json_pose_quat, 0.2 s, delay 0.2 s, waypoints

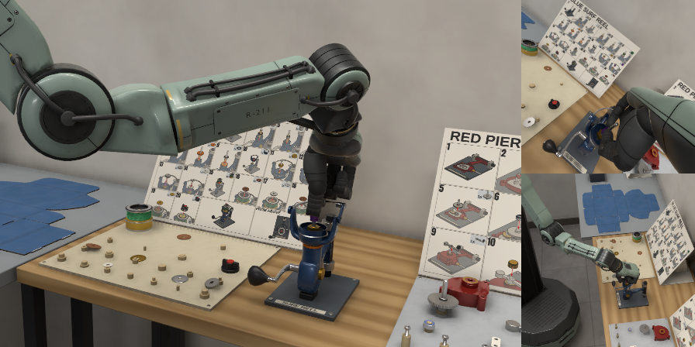R 703 157 147, -6 0 -100, 53 85 -3, 0, tips 23 42 129, 24 68 131, 8 53 78, -13 51 69. Base. Camera 360 -660 440, 28 93 -25, 96 -28 5
{"arm": {"position": [0.703, 0.157, 0.147], "rotation": [0.030, -0.276, -0.961, 0.009], "gripper": 0.000, "thumb": [0.023, 0.042, 0.129], "index": [0.024, 0.068, 0.131], "middle": [0.008, 0.053, 0.078], "ring": [-0.013, 0.051, 0.069]}, "base": [0.000, 0.000, 0.000]}

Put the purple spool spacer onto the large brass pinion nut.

{"arm": {"position": [0.703, 0.158, 0.147], "gripper": 0.003, "thumb": [0.023, 0.040, 0.129], "index": [0.025, 0.071, 0.131]}}
